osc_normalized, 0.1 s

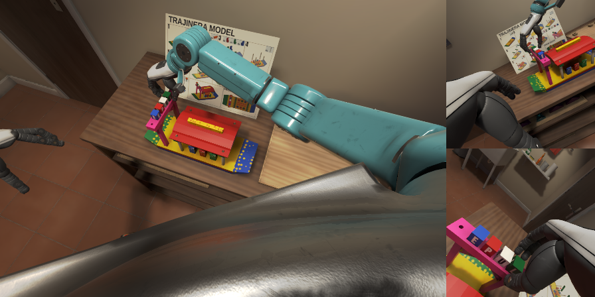R 556 23 199, 3 3 -100, 63 77 5, 37, tips 15 21 125, 21 73 126, 4 73 126. L 375 326 263, -16 -25 -96, -84 54 0, 96, tips 15 12 123, 21 -106 124, 4 -106 125. Base. Head -17 63. Camera 87 -19 681, 43 -13 -89, -30 -96 0

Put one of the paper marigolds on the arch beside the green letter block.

[0.000, 0.000, 0.000, 0.000, 0.000, 0.000, 0.18, 0.000, 0.000, 0.000, 0.000, 0.000, 0.000, 0.000, 0.000, 0.000, 0.000, 0.000, 0.000, 0.000, 0.000, 0.000, -1.00, 0.000, 0.000, 0.000, 0.000, 0.000, 0.000, 0.000, 0.000, 0.000, 0.000, 0.000, 0.000, 0.000, 0.000]
